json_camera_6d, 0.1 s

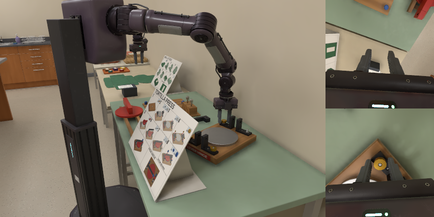R 316 62 1226, 2 93 37, 100 -4 5, 35. L -161 -317 1618, 2 93 37, -83 22 -51, 35. Base. Camera 1396, -2 -93 -37
{"right": {"position": [0.316, 0.062, 1.226], "rotation": [-0.058, -0.367, 0.928, 0.998, -0.039, 0.047], "gripper": 0.035}, "left": {"position": [-0.161, -0.317, 1.618], "rotation": [0.555, 0.298, -0.776, -0.831, 0.216, -0.512], "gripper": 0.035}, "base": [0.000, 0.000, 0.000]}

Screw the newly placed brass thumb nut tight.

{"right": {"position": [0.316, 0.061, 1.226], "rotation": [-0.328, -0.342, 0.881, 0.945, -0.136, 0.299], "gripper": 0.000}, "left": {"position": [-0.161, -0.317, 1.618], "rotation": [0.555, 0.297, -0.777, -0.831, 0.216, -0.512], "gripper": 0.035}, "base": [0.000, 0.000, 0.000]}
